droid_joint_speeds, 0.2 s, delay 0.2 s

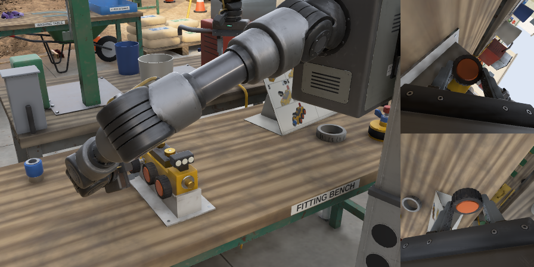R joints 117 0 -111 93 -68 26 63, 499 -10 1098, 0 0 -100, 87 50 0, 55. L joints 20 75 -58 86 -9 47 -22, 452 433 898, 44 -83 -35, 49 -11 87, 54. Torso joints 797. Base. Camera -399 967 1448, 66 -62 -42, -69 -73 -1

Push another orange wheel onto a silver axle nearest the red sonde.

[0.00, 0.00, 0.00, -0.01, 0.00, 0.00, -0.01, 0.59, 0.00, 0.00, 0.00, 0.07, 0.00, -0.06, -0.01, 0.60, 0.000, 0.000, 0.000, 0.00]
